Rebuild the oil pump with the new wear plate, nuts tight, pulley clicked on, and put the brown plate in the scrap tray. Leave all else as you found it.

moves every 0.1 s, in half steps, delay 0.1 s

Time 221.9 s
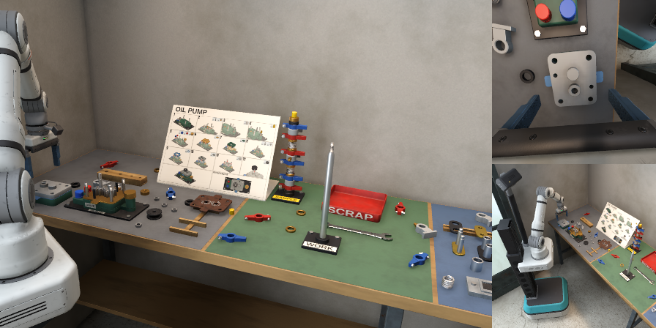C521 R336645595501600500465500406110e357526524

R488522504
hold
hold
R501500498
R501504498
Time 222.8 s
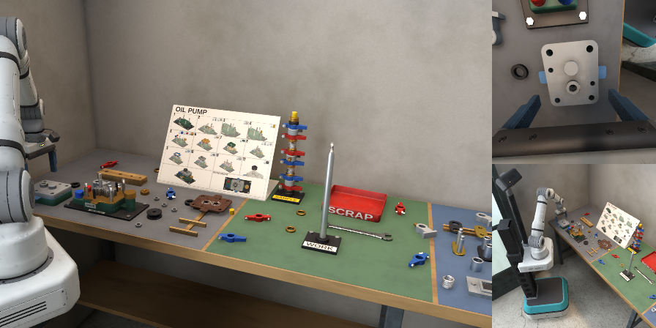C521 R334651596500600500465500406110e354530528

R500554500
R499550502
R500542500
R500532500
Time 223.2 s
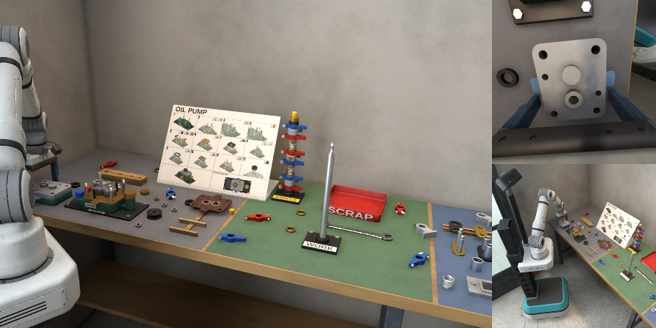C521 R334662596500600500465500406110e353536533

R500520500
hold
hold
hold
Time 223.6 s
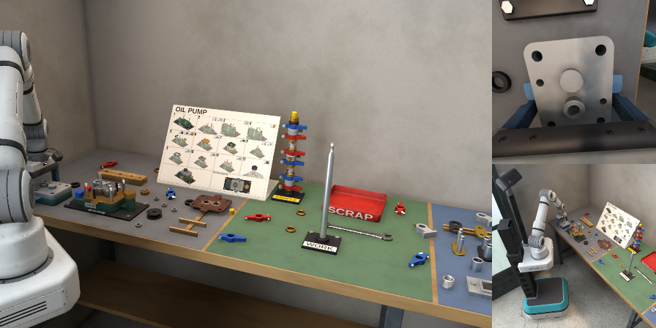C521 R334667596500600500465500406110e352538536

R500498500500500500460
R500498500500500500460
R500500500500500500460
R500500500500500500460
R500500500500500500460
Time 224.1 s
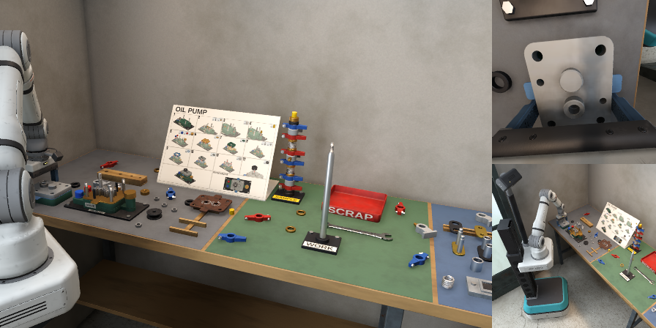C521 R334666596500600500465500406097e352538535

R500500500500500500490
R500488500500500500490
R500470500500500500490
R502448501
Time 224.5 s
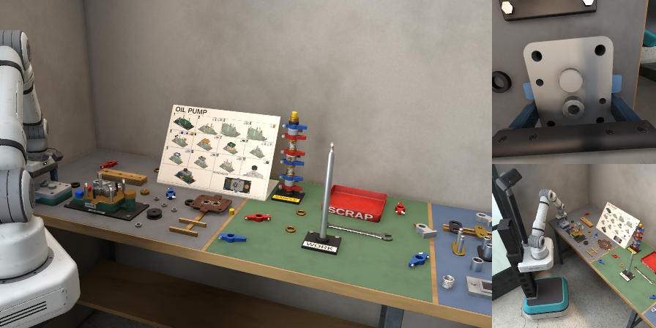C521 R334666596499600500465499406096e352538535

R504434498
R513430495
R530438492
R552442485
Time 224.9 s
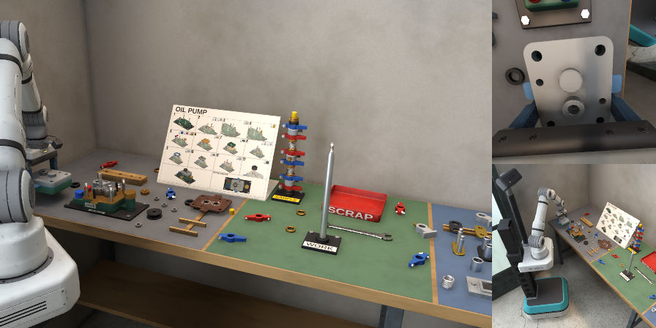C521 R335654595499600500465500406096e354532530

R570442480
R582436477
R588434476
R592440474
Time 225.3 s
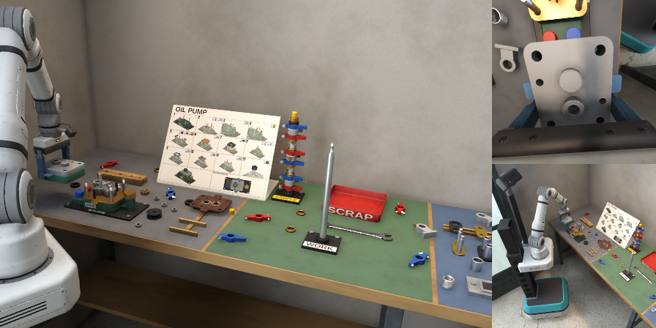C521 R350643591499600500465500406096e362524523

R594448473
R598458471
R600468472
R593478475500500497500
